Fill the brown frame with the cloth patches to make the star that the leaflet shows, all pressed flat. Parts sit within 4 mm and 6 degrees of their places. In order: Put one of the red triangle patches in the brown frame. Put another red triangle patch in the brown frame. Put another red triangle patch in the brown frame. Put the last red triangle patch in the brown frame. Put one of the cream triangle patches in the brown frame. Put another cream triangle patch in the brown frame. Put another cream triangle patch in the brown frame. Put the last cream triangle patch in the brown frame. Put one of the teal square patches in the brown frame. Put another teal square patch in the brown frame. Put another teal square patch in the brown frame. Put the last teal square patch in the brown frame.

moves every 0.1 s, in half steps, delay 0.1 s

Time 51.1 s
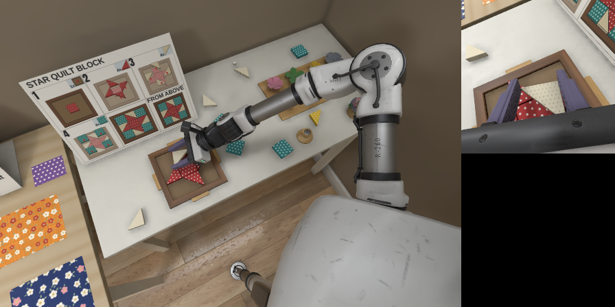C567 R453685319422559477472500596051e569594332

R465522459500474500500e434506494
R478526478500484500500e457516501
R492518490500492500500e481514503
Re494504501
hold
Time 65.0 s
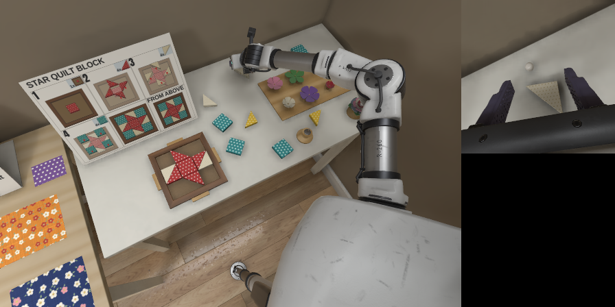C567 R510691428485577562597500523071e581608336

R499528504
R498520500
R500510500
hold
hold
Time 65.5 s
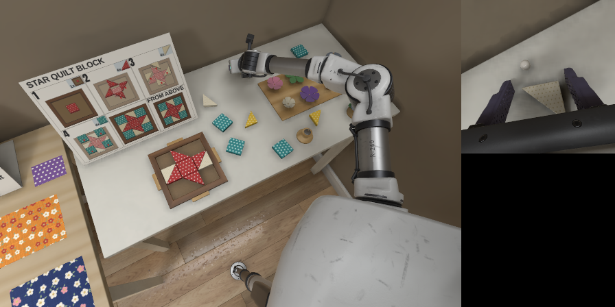C567 R510697429487577563598500520071e579613338

R500500498500500500484
hold
R500500500
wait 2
R500500500500500500504
hold
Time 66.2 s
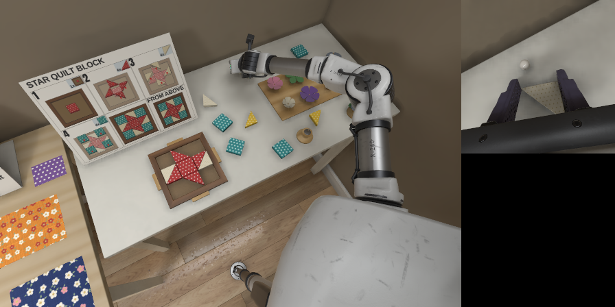C567 R510697429487577563598500520051e579613338

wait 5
R497484493500500500490
R495466481
R488456455500498500500e528472491
R478458429500494500500e537470488
R473468410500494500500e529462487
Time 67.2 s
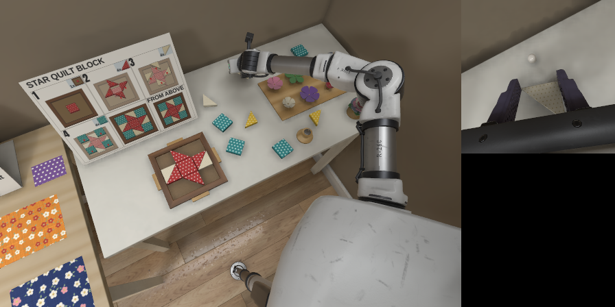C567 R508691422486577563598500521051e581609336

R467476399500492500500e526472488
R462484392500492500500e523494494
R458490393500492500500e511494496
R454494394500492500500
R450494394498492500500
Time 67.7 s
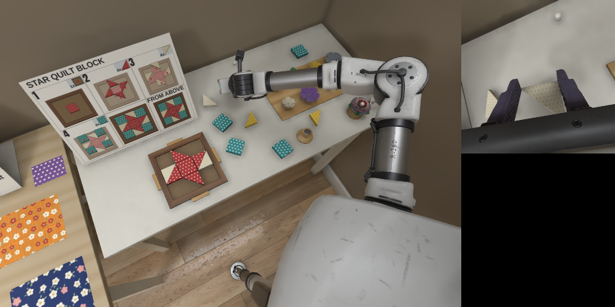C567 R498685395482576562596500528051e588603334

R447496395498492500500e473488501
R445498399500490500500e463486502
R440500402500490498500
R436500403500490500500
R431502407500490500500
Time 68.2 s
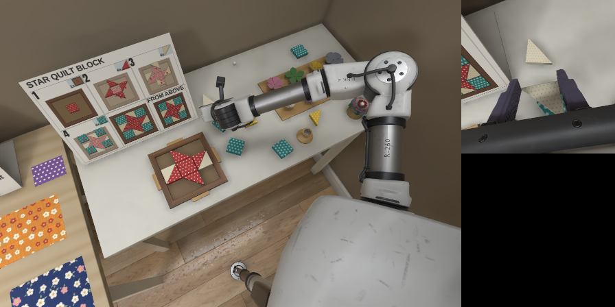C567 R484685368477576560593500536051e580600334

R427504410500490500500e428510506
R422506415498490500500e420510502
R421508419498490500500e417512498
R427514430500492500500e421518496
R439518445500494500500e434520496
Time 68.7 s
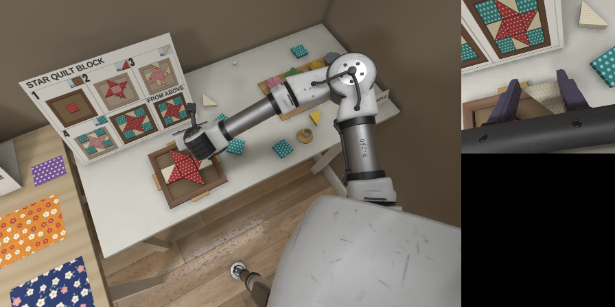C567 R464686346472577558590500544051e562603335

R456522464500494500500
R473524479
R488516490
hold
R500500500
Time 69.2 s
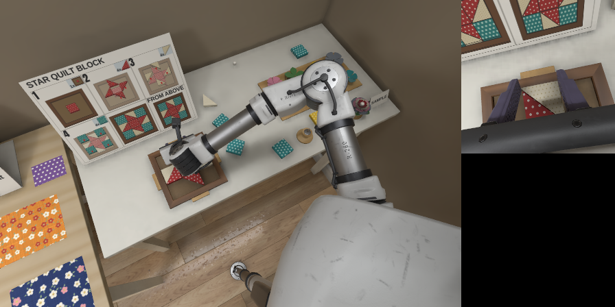C567 R455691338470577557588500547051e550608335

hold
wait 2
R500506500500500500504
R500512502
R500516502
R500516500
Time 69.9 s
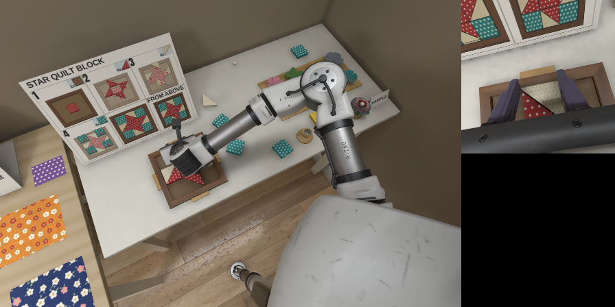C567 R455692339470577557588500547051e550609335

R500512498
R499506496500500500510
R498504498500500500507
hold
R500500500
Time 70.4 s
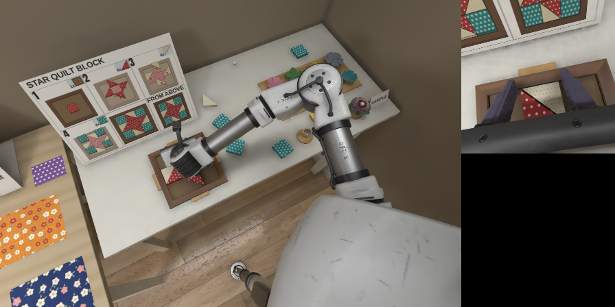C567 R455695338470577557588500547061e549611335

hold
hold
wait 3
R514496492500500500460
R526492488500500500460
R522492492500500500460
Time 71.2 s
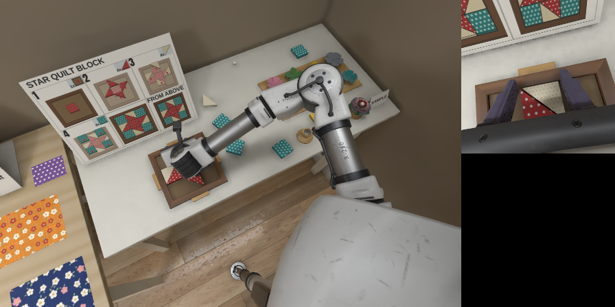C567 R456695338470577557588500547058e549611335

R509498497500500500460
R500508500500500500473
R500514500
R500512500e494500499
hold
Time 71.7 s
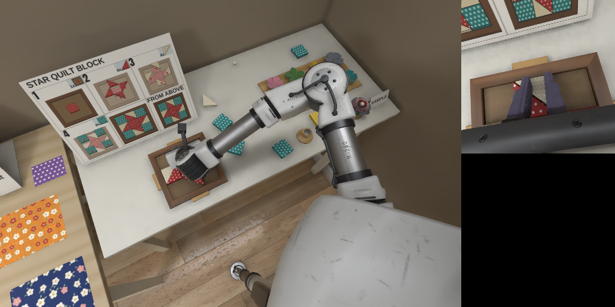C567 R459695336470577557588500547018e551611336

hold
hold
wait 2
R503488505500500500540
R508474514500496500540
R516464535502490500540
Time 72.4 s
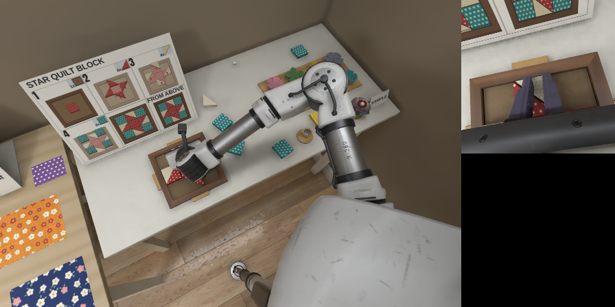C567 R459694337470576557588500547014e551610336

R524464557504486503540
R533472577506480503500e581470500
R537482588506476503500e587478499
R540490594507476505500e588488497
R540494594505476507500e584500497
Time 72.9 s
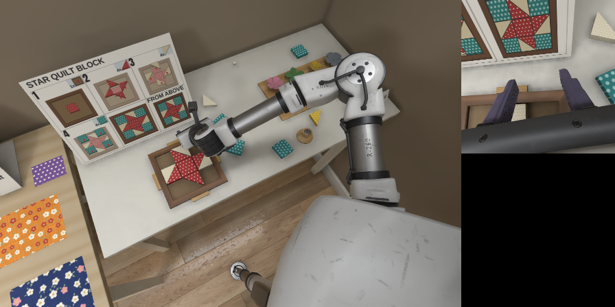C567 R466687352460574555581500559058e569603336

R540498594505476505500e590522498
R539498592505476505500
R535502579505480507500
R529504564505484505500
R520510546504488503500e517500497
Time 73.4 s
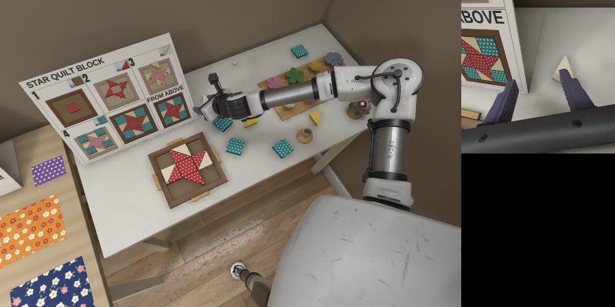C567 R476686376446569548566500575058e588606334

R513512533502492502500e506500499
R507508517
R503504505500498500500
hold
hold
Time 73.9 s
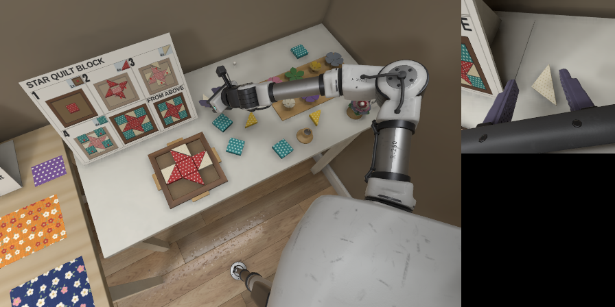C567 R479688384441567546561500579058e590606334

R493514505500504500500
R486528510500506500500
R486536510
R491534506500504502483
R497528504e497528506
